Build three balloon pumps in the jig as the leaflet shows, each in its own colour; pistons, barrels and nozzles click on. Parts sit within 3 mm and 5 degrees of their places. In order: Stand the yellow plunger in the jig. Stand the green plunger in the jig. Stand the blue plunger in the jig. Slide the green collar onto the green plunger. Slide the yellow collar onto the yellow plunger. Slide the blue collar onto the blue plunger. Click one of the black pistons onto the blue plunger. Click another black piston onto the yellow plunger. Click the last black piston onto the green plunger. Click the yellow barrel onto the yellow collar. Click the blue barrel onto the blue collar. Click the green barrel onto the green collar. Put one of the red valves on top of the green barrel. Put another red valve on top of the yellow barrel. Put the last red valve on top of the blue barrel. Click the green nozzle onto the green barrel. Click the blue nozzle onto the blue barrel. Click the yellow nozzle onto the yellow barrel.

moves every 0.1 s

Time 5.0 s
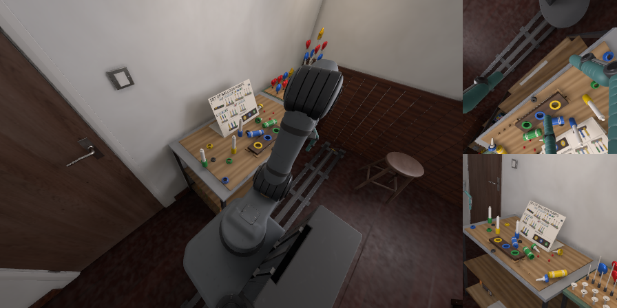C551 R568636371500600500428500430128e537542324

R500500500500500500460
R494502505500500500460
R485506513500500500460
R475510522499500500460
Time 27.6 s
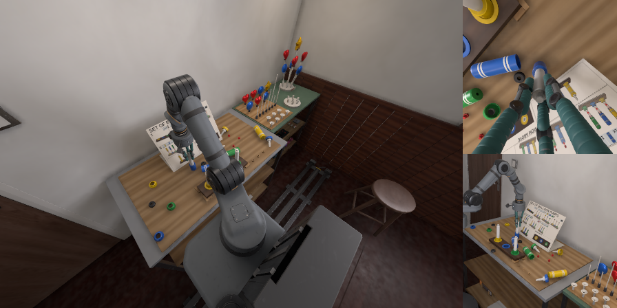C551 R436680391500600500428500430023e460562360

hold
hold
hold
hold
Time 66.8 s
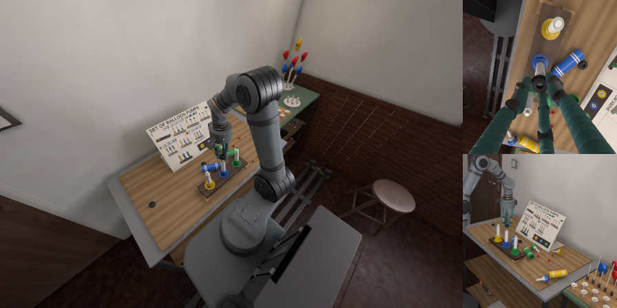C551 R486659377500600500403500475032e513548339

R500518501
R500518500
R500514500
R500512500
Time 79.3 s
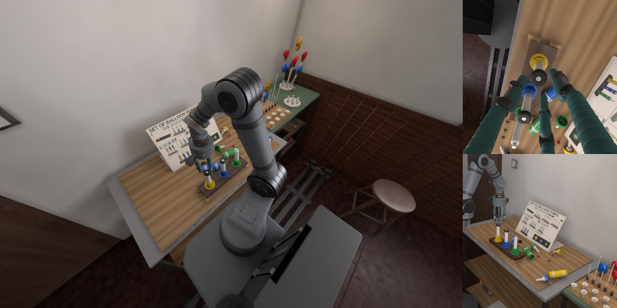C551 R466662360499600500404499472050e501548334

R497491526500489499500
R493506535500486499500
R490519538500483499500
R487528538500482499500
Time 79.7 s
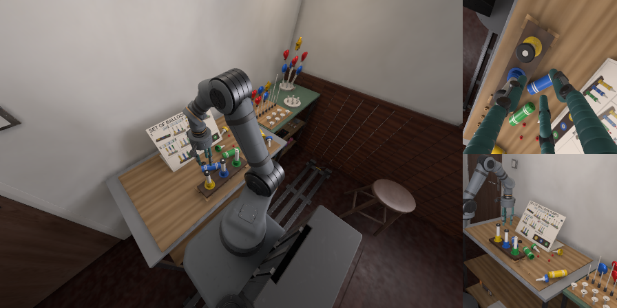C551 R463666375501600499413500451050e496552343

R485533536501482500500
R484537535501482501500
R484538534501483501500
R484538533502483501500
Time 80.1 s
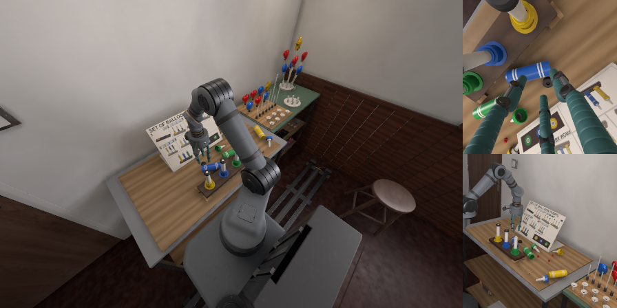C551 R456682390501600499428500430050e485564358

R484536531502484502500
R487529525502487502500
R490521519502490501500
R495511510
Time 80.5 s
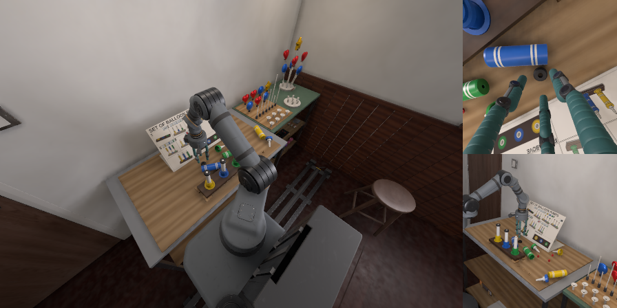C551 R452693399500600500442500419050e478576367

R498504503
hold
hold
R500511499
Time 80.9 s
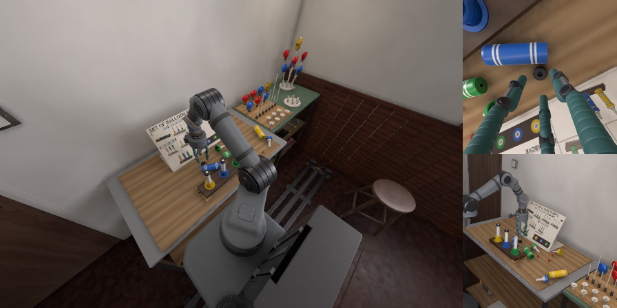C551 R451694400500600501442501419050e478577368

R500521499
R500525500e497519505
R500524500
R500519499
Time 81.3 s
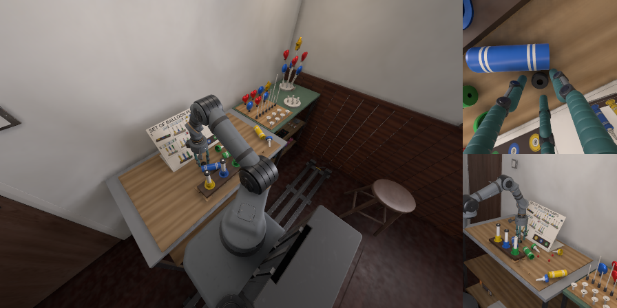C551 R452704399500600500442500419050e476584370

R500513500
R500507500
hold
hold
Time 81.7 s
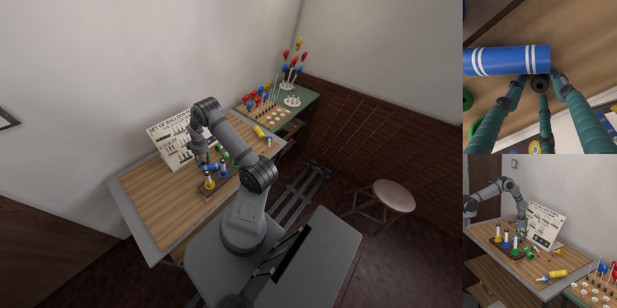C551 R452707399500600501442501419050e475586371

hold
R500500500500500500460
R500500500500500500460
R500500500500500500460
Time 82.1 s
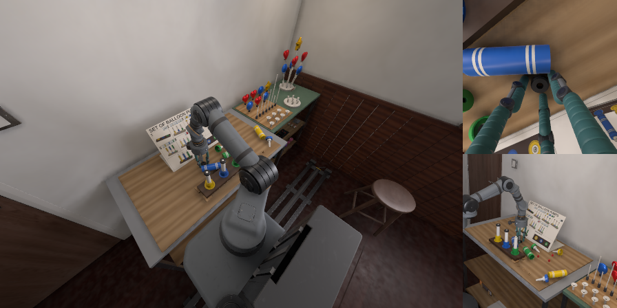C551 R452707399500600501442501419038e476586371

R500500500500500500460
R500500500500500500466
hold
hold
